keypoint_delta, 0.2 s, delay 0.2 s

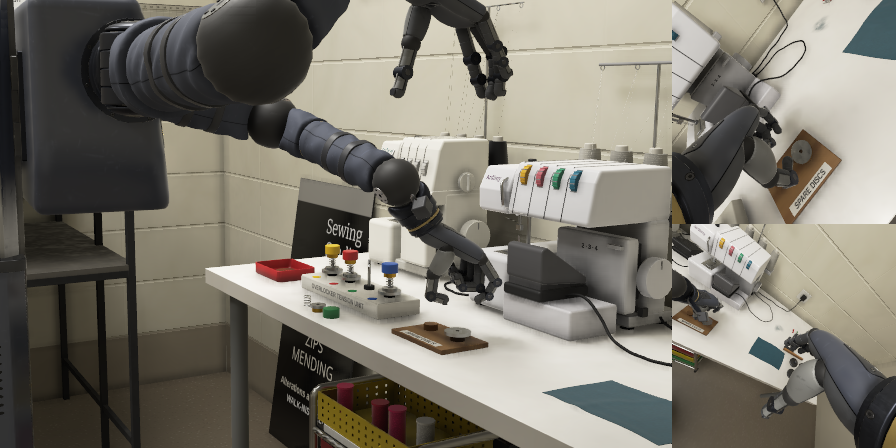R 124 -4 1037, 0 100 0, 91 0 42, 96, tips 15 -12 123, 21 106 124, 4 106 125, -13 107 122, -28 104 102. L 198 333 1354, 0 100 0, -99 0 -13, 25, tips 16 -19 107, 16 -75 108, 7 -43 74, -10 -40 66, -21 -39 59. Base. Camera 1134, 0 15 99, 100 -1 0

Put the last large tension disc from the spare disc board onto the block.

R500500501 L501521499495500498504500499t499500500i500500500m500500500r500500499l500500500 B500500500
